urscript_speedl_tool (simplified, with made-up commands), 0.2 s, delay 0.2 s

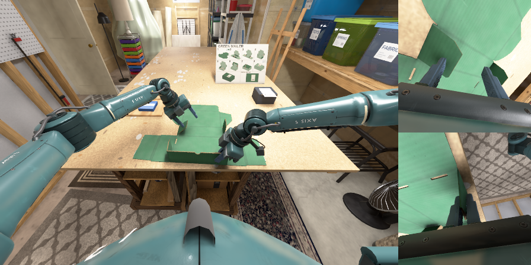R 74 425 313, -41 91 7, -12 3 -99, 9. L -51 397 516, 47 87 15, 83 -49 27, 70. Base. Head 0 43. Camera 471, 0 68 73, 100 0 0

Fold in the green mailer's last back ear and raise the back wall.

right: speedl(in_tool([0.000, 0.000, 0.000, 0.00, 0.00, 0.00]), a=5)
right: rq_move(255)
left: speedl(in_tool([-0.008, -0.010, 0.082, 0.26, 0.01, 0.01]), a=5)
left: rq_move(92)
set_base([0.000, 0.000, 0.00])
set_head([0.00, 0.00])
